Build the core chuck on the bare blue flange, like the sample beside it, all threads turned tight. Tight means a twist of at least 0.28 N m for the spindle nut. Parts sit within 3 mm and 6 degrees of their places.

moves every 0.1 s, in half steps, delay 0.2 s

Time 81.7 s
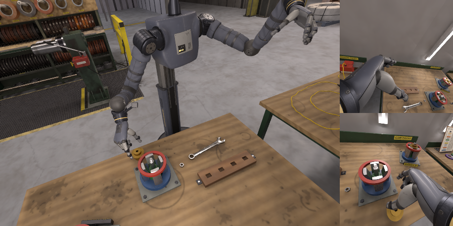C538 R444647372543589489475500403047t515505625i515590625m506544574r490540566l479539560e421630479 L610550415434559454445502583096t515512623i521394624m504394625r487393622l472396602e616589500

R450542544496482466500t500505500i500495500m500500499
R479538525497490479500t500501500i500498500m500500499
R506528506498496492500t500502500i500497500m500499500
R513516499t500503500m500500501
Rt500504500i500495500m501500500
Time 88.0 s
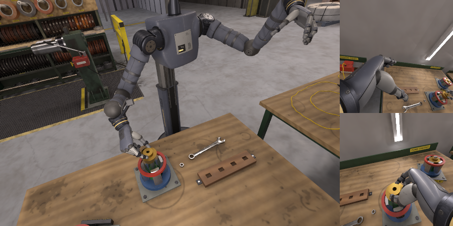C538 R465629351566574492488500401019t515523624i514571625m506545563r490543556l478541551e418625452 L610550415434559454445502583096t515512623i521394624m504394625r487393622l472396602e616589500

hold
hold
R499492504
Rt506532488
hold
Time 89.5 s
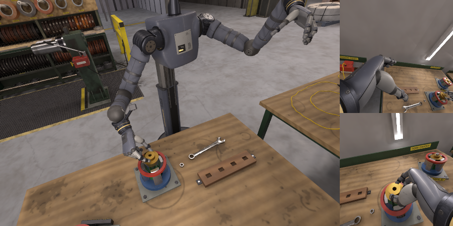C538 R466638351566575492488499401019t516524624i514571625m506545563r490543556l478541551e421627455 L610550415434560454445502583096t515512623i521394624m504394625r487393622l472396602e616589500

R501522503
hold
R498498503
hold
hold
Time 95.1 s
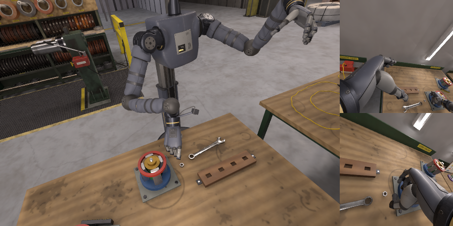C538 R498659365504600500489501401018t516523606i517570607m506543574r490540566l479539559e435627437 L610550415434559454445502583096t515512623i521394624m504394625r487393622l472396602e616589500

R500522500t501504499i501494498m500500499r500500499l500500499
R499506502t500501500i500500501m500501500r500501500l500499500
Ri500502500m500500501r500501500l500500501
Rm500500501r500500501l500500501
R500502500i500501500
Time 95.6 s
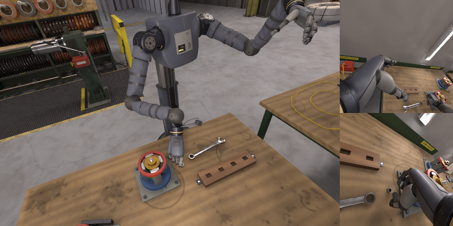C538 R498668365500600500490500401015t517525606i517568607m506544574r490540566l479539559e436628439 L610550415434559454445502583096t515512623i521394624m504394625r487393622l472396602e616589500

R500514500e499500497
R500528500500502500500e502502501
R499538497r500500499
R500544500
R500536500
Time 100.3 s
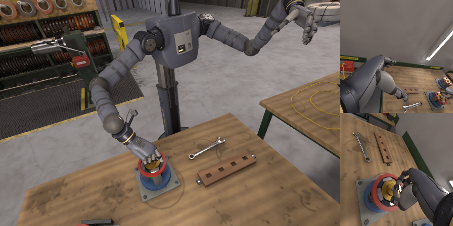C538 R466643350500600501592500462006t518533606i519562608m506545562r490543556l478542551e405592426 L610550415434559454445502583096t515512623i521394624m504394625r487393622l472396602e616589500

R500504500
hold
hold
R500500500t501504499i500496498
Rt500500501i500499500
R500498500t500498500i500501500
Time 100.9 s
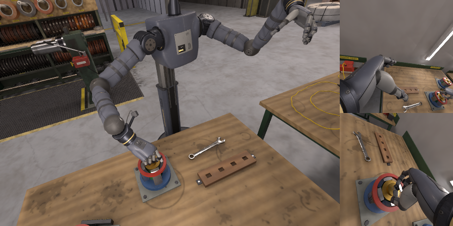C538 R467644350500600501592500462006t518532606i519562608m506545562r490543556l478542551e406593426 L610550415434559454445502583096t515512623i521394624m504394625r487393622l472396602e616589500

R500496500t500497501i500503500
R499494502t500496500i500504500
R498492503t499493500i499508500m500499503r500499502l500499501
R497490505t498486502i498515501m500499506r500500504l501498505
R497490505t497485509i497520513r500499504l500499503
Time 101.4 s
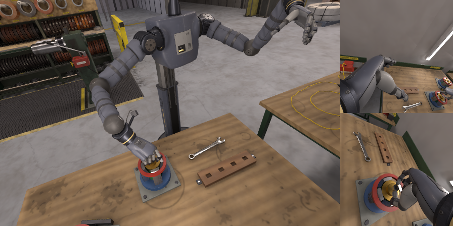C538 R466643351500600501592500462014t518527607i518567608m506545563r490543556l478542551e405592426 L610550415434559454445502583096t515512623i521394624m504394625r487393622l472396602e616589500

R495492504t498484515i498515516m500500506r500497504l501498503
R495492504t500487513m500500505r500498504l501498503
R492492505t503492507i500504504m500499505r500499505
R492494505t502497503
R492496505l500500501
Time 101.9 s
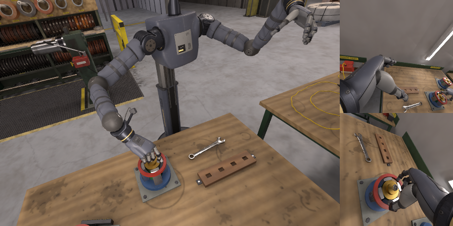C538 R465640352500600501592500462047t516504623i516589625m506544573r490540564l479538557e403590427 L610550415434559454445502583096t515512623i521394624m504394625r487393622l472396602e616589500

R491498506t499499500r500500501l500500501
R490500505498500499500t498499500
R490500505l500501501
R491500503
R491500503
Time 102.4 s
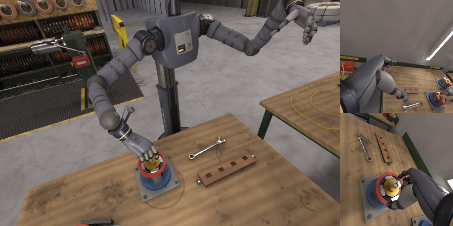C538 R463640353501600500592499462049t516503625i515591625m506543574r490540566l479538558e402590428 L610550415434559454445502583096t515512623i521394624m504394625r487393622l472396602e616589500

R491502503
R491502503
R491502503
R491500503
R488500497
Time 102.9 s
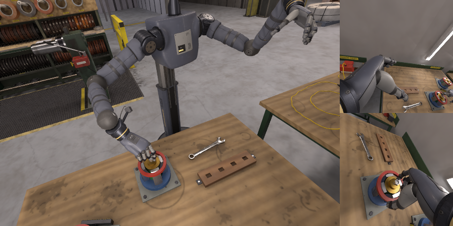C538 R460640354501600500592499462050t515503625i515592625m506543574r490540566l478539559e400591431 L610550415434559454445502583096t515512623i521394624m504394625r487393622l472396602e616589500

R484502487i499496501
R480502487
R477500495i499492501
R480500506i500492501
R483502515i501492501
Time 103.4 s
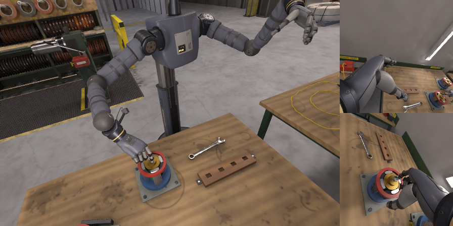C538 R457640352501600500592499462051t515503625i514595625m506543574r490540566l478539559e401591430 L610550415434559454444502583096t515512623i521394624m504394625r487393622l472396602e616589500

R492502523i502493501
R499500528i502495501e488498518
R509500527
R516500520i502502500
R520500510i500504500
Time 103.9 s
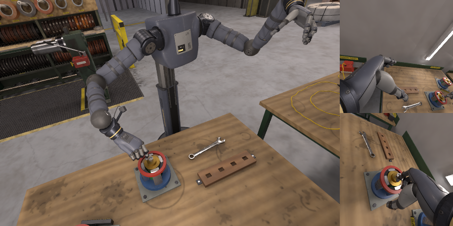C538 R454640357501600500592499462047t515503625i515586626m506543574r490540566l478539559e398591435 L610549415434559454445502583096t515512623i521394624m504394625r487393622l472396602e616589500

R519500503i500505499
R518500495i499507499
R516500486i499508499
R511498479i498508499
R503498473i498507499
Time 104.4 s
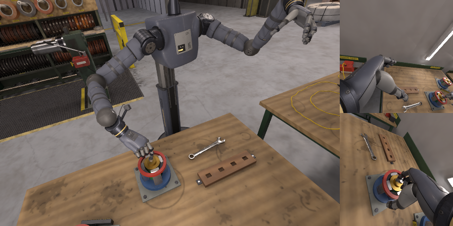C538 R459641358500600500593500462047t515503625i516588626m506543574r490540566l478539559e399591434 L610549415434559454445502583096t515512623i521394624m504394625r487393622l472396602e616589500

R492498471
R484500477
R478500486i499498500
R479500496i499497500
R481500507i500495501
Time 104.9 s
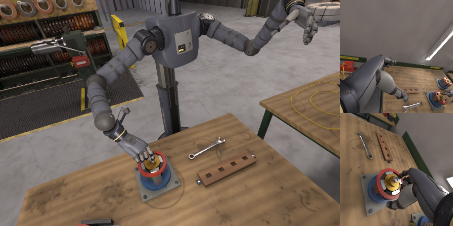C538 R457641352501600500593499462052t515503625i514597624m506543574r490540566l478539559e401590430 L610550415434559454444502583096t515512623i521394624m504394625r487393622l472396602e616589500

R487500516i501495501
R493500522i502495501
R500502526i503494501
R508500529
R518500528i504500501
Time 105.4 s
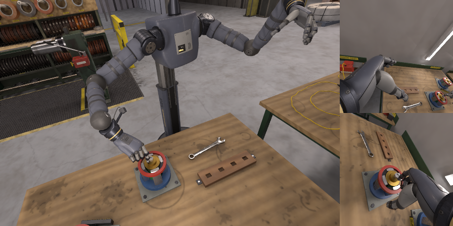C538 R453641355501600500592499461048t515503625i512589625m506543574r490540566l478539559e398591434 L610550414434560455445502583096t515512623i521394624m504394625r487393622l472396602e616589500

R522498517i503503500e496494499
R524500504i502504500
R519502493i500503500
R514500485i499503500
R508500481i498502500
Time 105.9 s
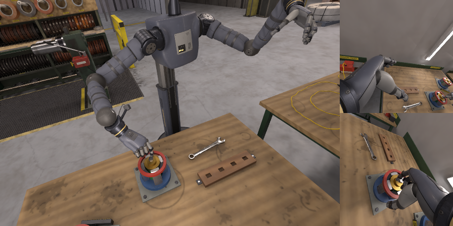C538 R459641358500600500592500462048t515503625i517589626m506543574r490540566l478539559e398590434 L610550415434559454444502583096t515512623i521394624m504394625r487393622l472396602e616589500

R501500477i498501499
R492498476i497500499
R484500477
R478502486i497496500
R477502495i498494501
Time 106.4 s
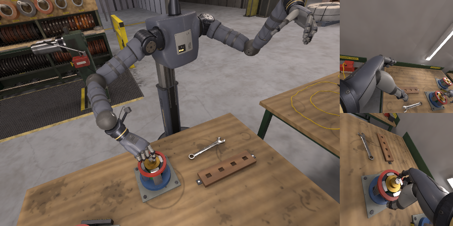C538 R459641353500600500593500462051t515503625i515595625m506543574r490540566l478539559e400589430 L610550415434559454444502583096t515512623i521394624m504394625r487393622l472396602e616589500

R478500507
R485500516i501494501
R493500522
R501500524i503497501
R508500524i503499500
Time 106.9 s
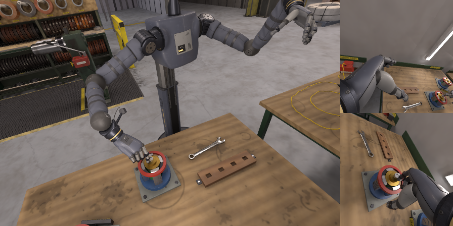C538 R454641355501600500592499461048t515503625i512589625m506543574r490540566l478539559e398590433 L610550415434559454445502583096t515512623i521394624m504394625r487393622l472396602e616589500

R516500523i504502500
R522500514i503504500
R523500505i501506500
R519500493
R514500485i499504499e506488483
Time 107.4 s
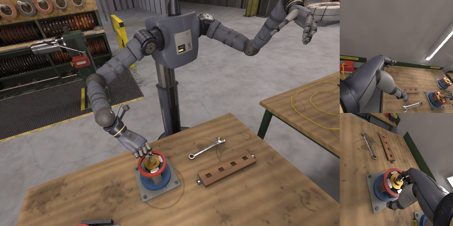C538 R458641359500600500592500462048t515503625i517588626m506543574r490540566l478539559e398591435 L610550415434559454445502583096t515512623i521394624m504394625r487393622l472396602e616589500

R508500481e508486481
R503500478i498502500
R507498474
R513500473i497499500
R511500483i499498500
